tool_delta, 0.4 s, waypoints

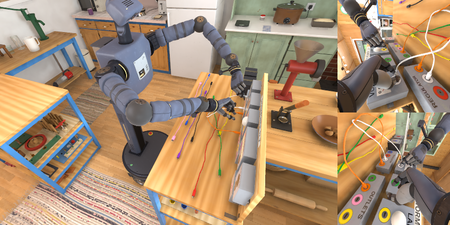R 289 656 622, 76 57 -31, 38 0 92, 12, tips 15 27 124, 15 66 125, 6 43 74, -10 40 66, -21 39 59. L 390 657 780, 62 67 -42, 56 1 83, 0, tips 21 -40 123, 16 -60 126, 6 -45 63, -10 -43 56, -22 -42 51. Base. Camera 1691, -5 70 71, 100 7 0

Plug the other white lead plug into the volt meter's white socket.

R500500503500501500501t500499499i500499500m500500500r500500500l501499500 L493507511499498499501t499468483i507535481m500501500r500500500l500500500 B500500500
